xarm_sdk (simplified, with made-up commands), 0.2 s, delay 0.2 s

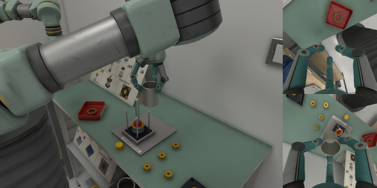R 517 -161 248, 0 0 -100, 5 100 0, 52, tips 0 -31 146, 30 17 146, -31 18 146. L 411 259 219, -1 0 -100, 0 -100 0, 34, tips 0 25 146, 21 -13 147, -22 -13 147. Base. Camera 81 -571 566, 60 63 -50, 71 -70 -3
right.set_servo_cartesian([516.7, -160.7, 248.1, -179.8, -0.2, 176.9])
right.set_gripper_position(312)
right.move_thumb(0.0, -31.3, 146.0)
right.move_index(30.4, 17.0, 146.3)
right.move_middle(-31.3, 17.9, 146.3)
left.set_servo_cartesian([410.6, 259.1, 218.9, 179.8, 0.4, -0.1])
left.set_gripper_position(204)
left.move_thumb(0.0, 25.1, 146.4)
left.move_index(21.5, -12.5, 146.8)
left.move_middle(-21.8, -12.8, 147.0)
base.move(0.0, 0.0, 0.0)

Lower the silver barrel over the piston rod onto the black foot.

right.set_servo_cartesian([510.8, -113.3, 270.4, -180.1, -0.3, 176.9])
right.set_gripper_position(225)
right.move_thumb(0.0, -25.1, 144.3)
right.move_index(18.3, 11.0, 142.6)
right.move_middle(-19.6, 12.4, 143.3)
left.set_servo_cartesian([410.6, 259.0, 219.0, 179.8, 0.3, -0.1])
left.move_thumb(0.0, 24.9, 147.2)
left.move_index(21.8, -12.6, 147.0)
left.move_middle(-21.6, -12.8, 147.1)
base.move(0.0, -0.1, 0.0)
